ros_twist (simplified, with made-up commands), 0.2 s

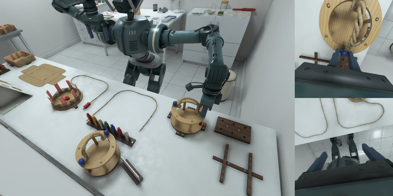R 281 -66 1105, 0 0 -100, 0 -100 0, 110. L 412 601 894, 0 0 -100, -100 2 0, 27. Base. Camera 893 604 1407, -61 -38 -69, -47 88 -7

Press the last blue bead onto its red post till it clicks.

right_twist: {linear: {x: 0.000, y: 0.000, z: 0.000}, angular: {x: 0.00, y: 0.00, z: 0.00}}
right_gripper: {position: 0.110}
left_twist: {linear: {x: 0.000, y: 0.000, z: 0.000}, angular: {x: 0.00, y: 0.00, z: 0.00}}
left_gripper: {position: 0.033}
cmd_vel: {linear: {x: 0.000, y: 0.000}, angular: {z: 0.00}}
